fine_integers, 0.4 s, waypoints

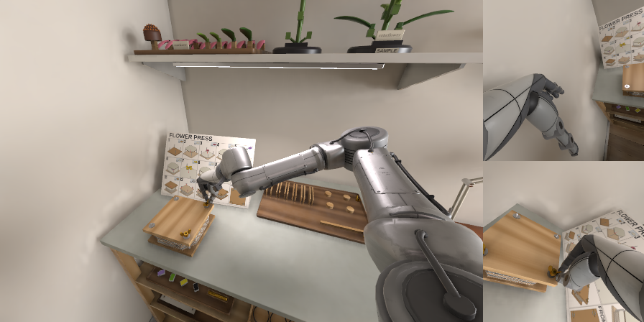R 629 -151 99, 6 3 -100, 86 50 6, 0, tips 17 42 134, 18 58 135, 7 49 68, -11 47 60. L 504 302 380, 0 0 -100, -100 0 0, 104, tips 9 10 133, 25 -112 135, 6 -113 135, -11 -113 131. Base. Head -27 30. Camera 136 -40 555, 77 -39 -51, -45 -89 0
62906,-15053,9921,15484,26929,841,0,1717,4202,13372,1841,5825,13526,727,4852,6787,-1084,4710,6006,50365,30206,37982,22222,-22154,-16,10370,877,991,13309,2490,-11246,13485,648,-11257,13531,-1139,-11326,13128,0,0,0,-4666,5279

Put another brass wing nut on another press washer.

62822,-15143,10780,15271,27055,847,309,1611,3433,13322,1666,6625,13467,728,4752,7087,-1083,4510,6306,50373,30235,37956,22214,-22215,-23,10370,877,991,13309,2492,-11246,13485,647,-11255,13531,-1139,-11326,13128,-35,-4,0,-4666,5279
